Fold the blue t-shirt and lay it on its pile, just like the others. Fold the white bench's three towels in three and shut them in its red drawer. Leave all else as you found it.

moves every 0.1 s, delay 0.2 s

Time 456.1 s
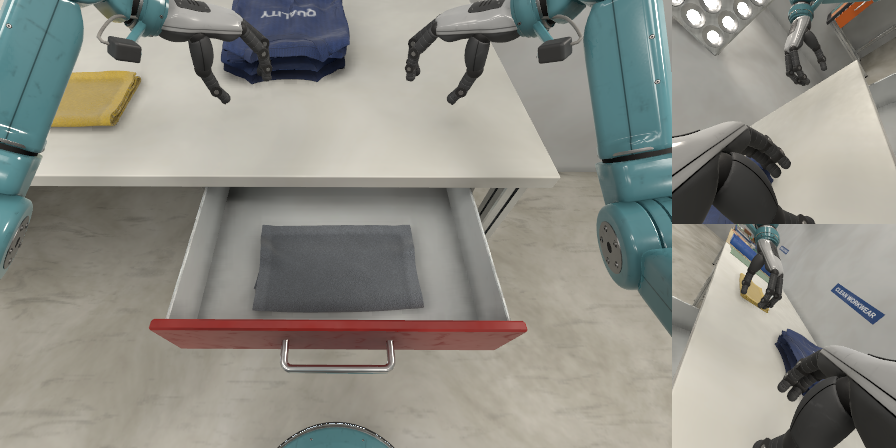C556 R537573368483598512419479555057t515511624i521583625m504583625e582570295 L463573368518598512419521445057t515489624i521417626m504417625e408565294 E500556

B501503500
B502510500
B503518501
B505525501
B507532501
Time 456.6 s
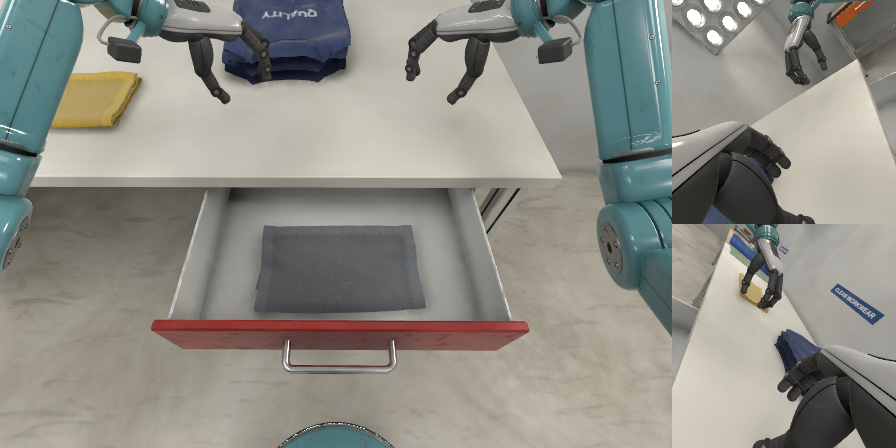C556 R537573368482598512419479555057t515511624i521583625m504583625e580571295 L463573368517598512419521445057t515489624i521417626m504417625e407565294 E500556

B508538501
B508544501
B509549501
B510554501
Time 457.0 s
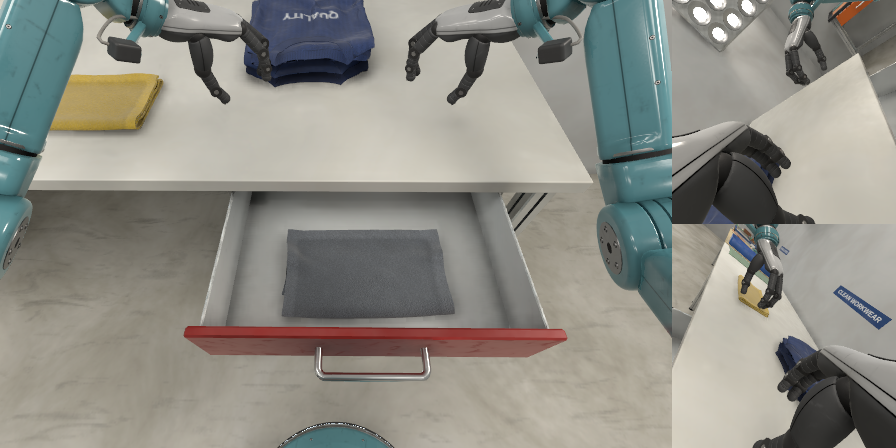C556 R537573368483598512419479555057t515511624i521583625m504583625e579571295 L463573368518598512419521445057t515489624i521417626m504417625e406565295 E500556

B512559502
B512563502
B513565502
B513567501
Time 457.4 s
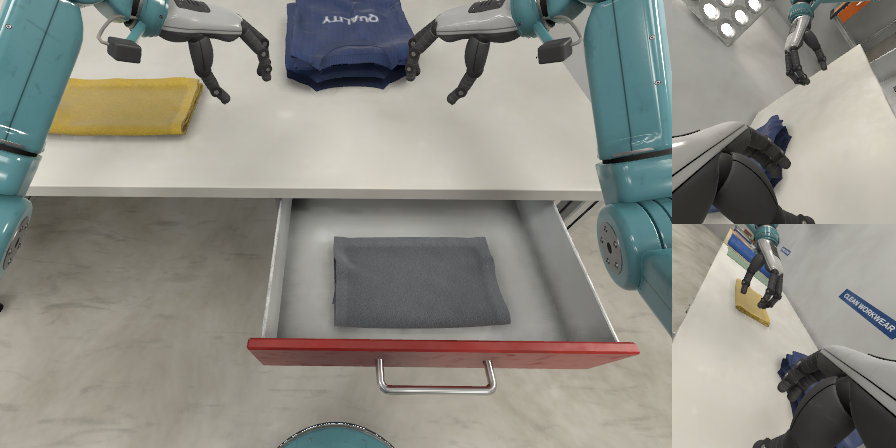C556 R537573368482598512419479555057t515511624i521583625m504583625e582571295 L463573368518598512419521445057t515489624i521417626m504417625e408565294 E500556

B513569501
B513570502
B514570502
B514569502
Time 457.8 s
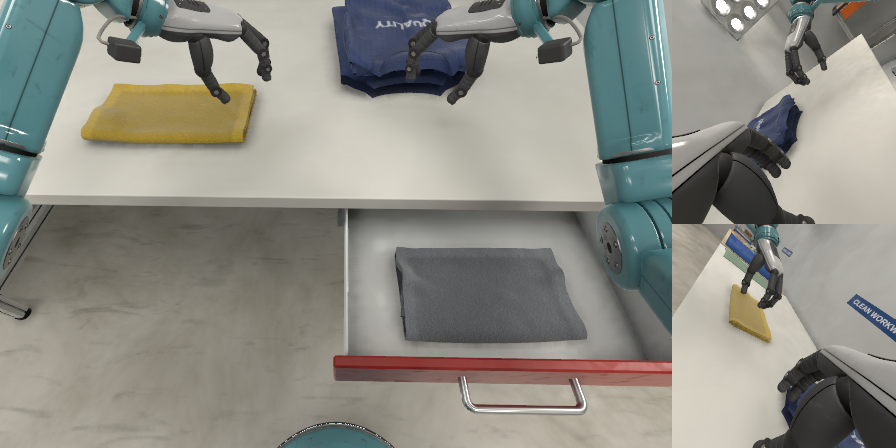C556 R537573368483598512419479555057t515511624i521583625m504583625e582571295 L463573368518598512419521445057t515489624i521417626m504417625e408565294 E500556

B513567502
B512565502
B512562502
B511558501
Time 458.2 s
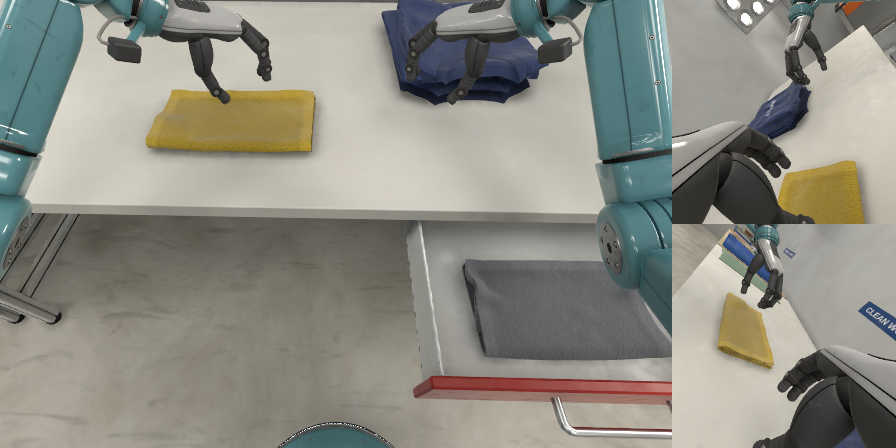C556 R537573368483598512419479555057t515511624i521583625m504583625e582571294 L463573368518598512419521445057t515489624i521417626m504417625e408565294 E500556

B511553501
B510548501
B508543501
B507537501
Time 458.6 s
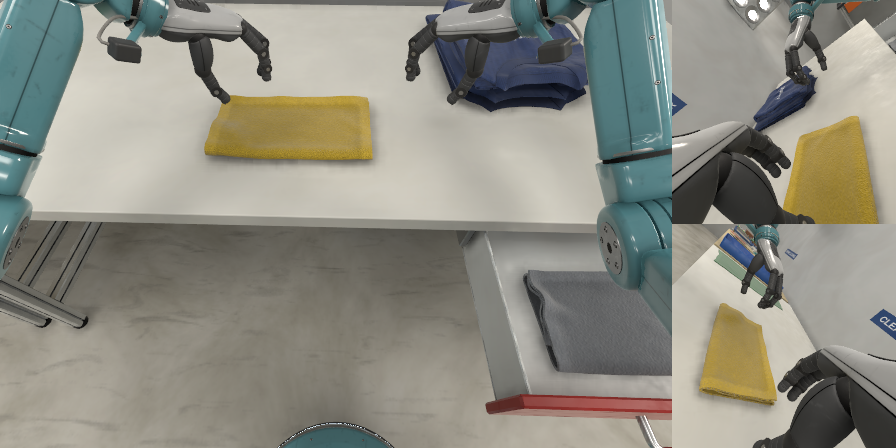C556 R537573368483598512419479555057t515511624i521583625m504583625e582571295 L463573368518598512419521445057t515489624i521417626m504417625e409565294 E500556

B506530501
B505524501
B503517501
B502509500
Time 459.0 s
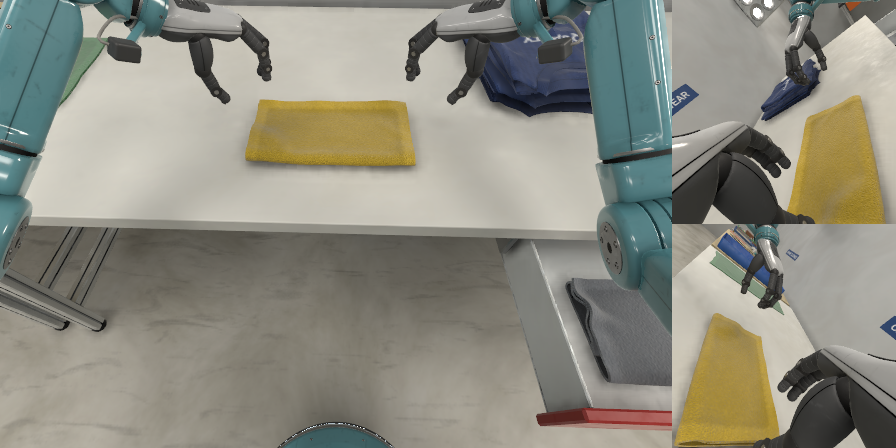C556 R537573368483598512419479555057t515511624i521583625m504583625e581571295 L463573368518598512419521445057t515489624i521417626m504417625e407565294 E500556

hold
L501500500500500501500
hold
hold
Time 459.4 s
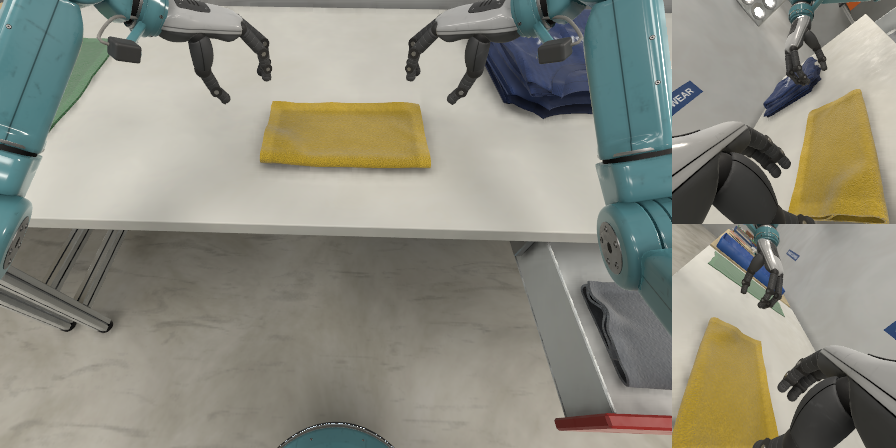C556 R537573368483598512419479555057t515511624i521583625m504583625e582571295 L463573368518598512419521445057t515489624i521417626m504417625e408565294 E500556

L500500500
hold
hold
R500501502 L501502502
R500503503 L502503504
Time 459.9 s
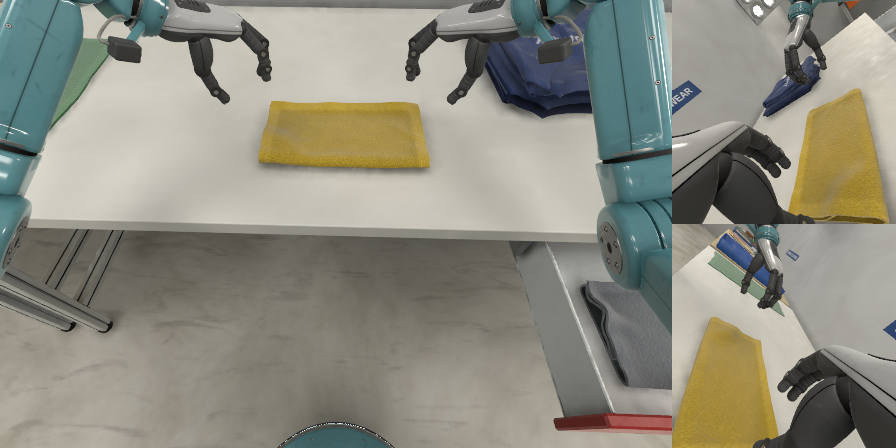C556 R537573368483598512419479555057t515511624i521583625m504583625e582571295 L463573368517598512419521445057t515489624i521417626m504417625e408565294 E500556

R500505504499500499500 L503504506499500501500
R501506505 L503505507
R501506507499501499500 L504507508499501501500
R500507507499501498500 L505508509500501502500
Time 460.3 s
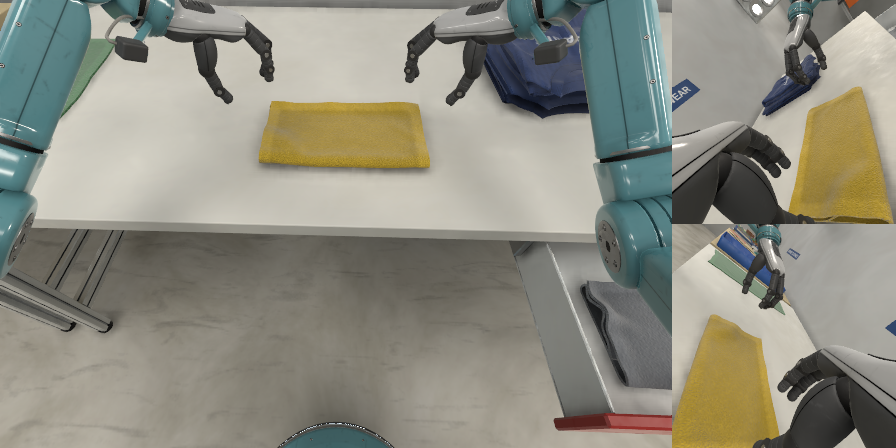C556 R537575369483598511419480555057t515511624i521583625m504583625e582570295 L464575370516598511419520445057t515489624i521417626m504417625e410564295 E500556

R500509508 L505509511499500502500
R501512508499500498500 L505511512499500502500
R501514509499500498500 L506514511499501502500
R500514509499501498500 L506515511499501502500
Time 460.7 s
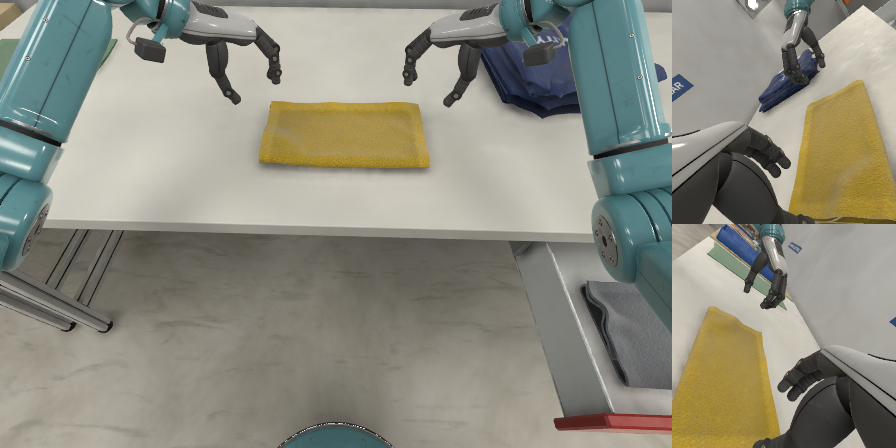C556 R538578373486598510419482556057t515511624i521583625m504583625e580569296 L466578374514599509418517446057t515489624i521417626m504417625e414563297 E500556

R500515507499501498500 L505515510499500502500
R500516506498501497500 L505516509499500502500
R500517505 L503517506499501502500
R500517504499500498500 L502517504499501502500
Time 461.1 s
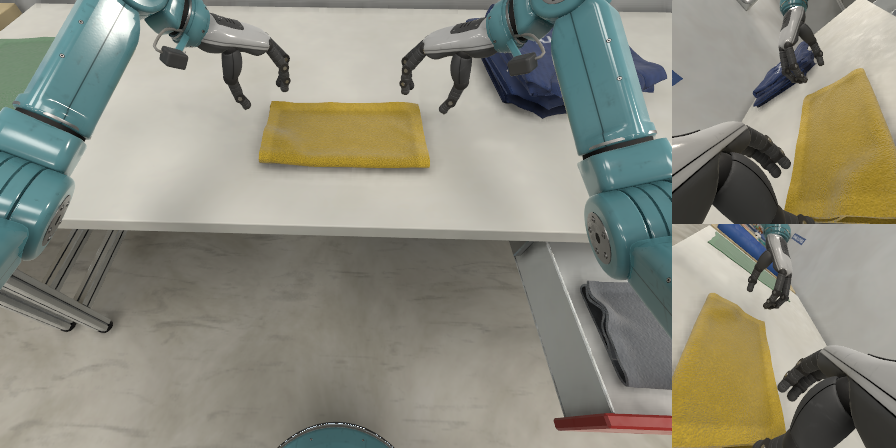C556 R538585376489599508419486557057t515511624i521583625m504583625e578568297 L468585378511599507417514446057t515489624i521417626m504417625e419561300 E500556

R500517501499500498500 L501516503499500502500
R500514500 L501514501
R500513500 L500513500
R500512500 L500512500
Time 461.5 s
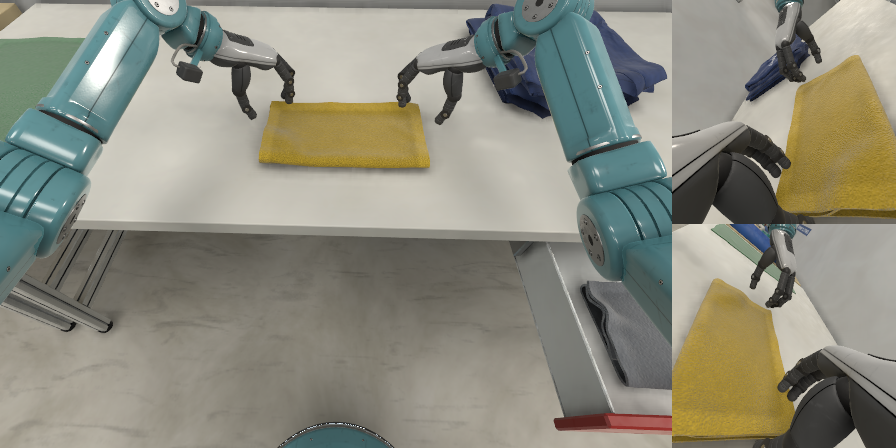C556 R538592377492599506419490558057t515511624i521583625m504583625e577569297 L469592380509599506416510447057t515489624i521417626m504417625e423562301 E500556

R500511500 L500511500
R500509500 L500508500
R500506500 L500506500
R500505500 L500506500
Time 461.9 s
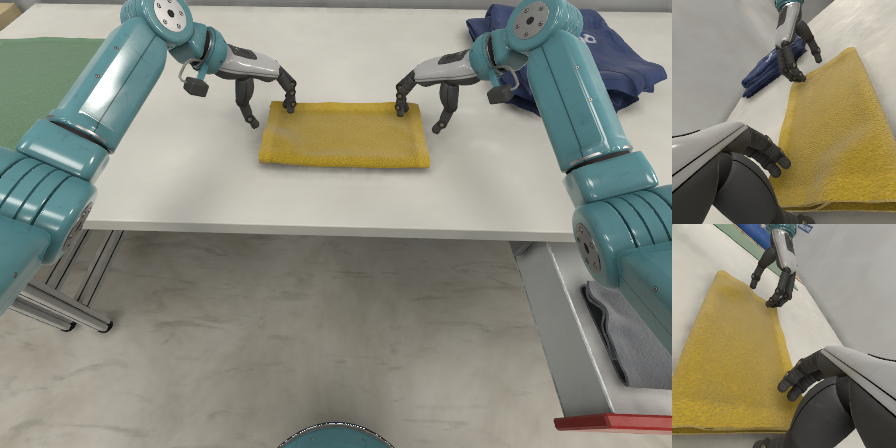C556 R538597377492599506419490558057t515511624i521583625m504583625e577571296 L469597380509599506416510447057t515489624i521417626m504417625e423563300 E500556

R500504500 L500505500
R500503500 L500503500
R500503500 L500502500
R500504500 L500503500
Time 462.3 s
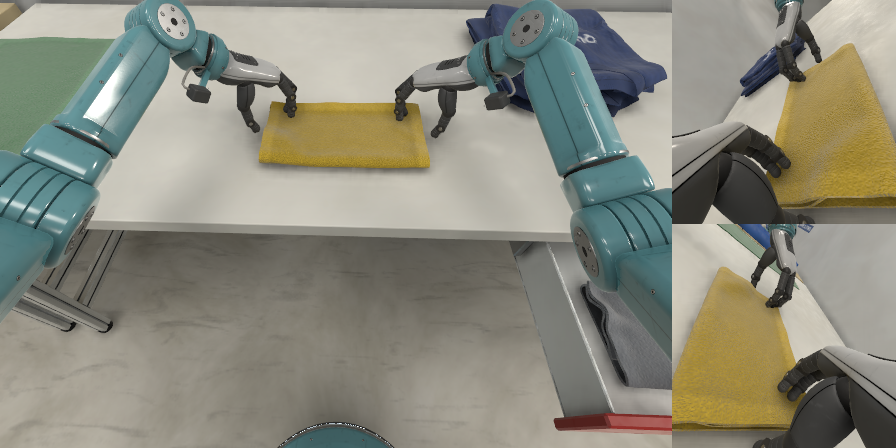C556 R538599377492599506419490558057t515511624i521583625m504583625e576572296 L469599380509599506416510447057t515489624i521417626m504417625e423564300 E500556

R500504500 L500504500
R500504500 L500505500
R500504500 L500504500m500499500
L500503500
